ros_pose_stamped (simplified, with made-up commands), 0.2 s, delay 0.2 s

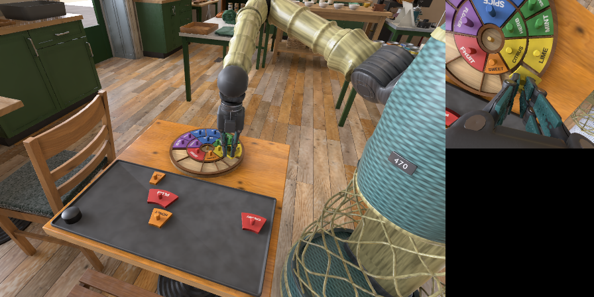R 487 -339 826, 0 1 -100, -90 43 0, 12. Base. Camera 742 228 1299, -30 -74 -61, -93 36 3
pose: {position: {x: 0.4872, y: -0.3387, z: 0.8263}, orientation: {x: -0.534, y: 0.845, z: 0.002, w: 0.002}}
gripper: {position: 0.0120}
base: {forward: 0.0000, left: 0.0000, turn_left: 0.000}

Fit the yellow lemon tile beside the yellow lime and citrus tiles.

pose: {position: {x: 0.4868, y: -0.3398, z: 0.8091}, orientation: {x: -0.524, y: 0.852, z: 0.000, w: 0.002}}
gripper: {position: 0.0000}
base: {forward: 0.0000, left: 0.0001, turn_left: 0.000}
